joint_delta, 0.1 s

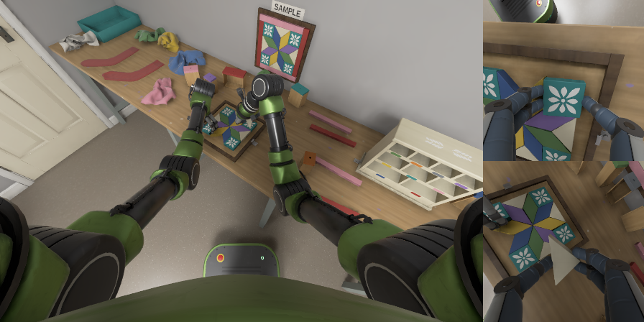R joints -16 29 100 29 -110 84, 649 -31 162, 48 -6 -87, 40 -87 29, 28, tips 0 -23 145, 12 22 146, -12 22 146. L joints -7 40 61 -25 -86 -121, 710 167 31, -11 -16 -98, 58 79 -20, 54, tips 0 36 145, 12 -36 147, -12 -36 147. Torso joints 598. Base. Head 0 60. Camera 102 0 747, 50 0 -87, 0 -100 0

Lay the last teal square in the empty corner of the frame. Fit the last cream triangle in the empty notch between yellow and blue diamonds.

R500500500500500500485t500509497i500493498m500492497 L500500500500500500486t500499500i500501500m500501500 B500500500 E501500
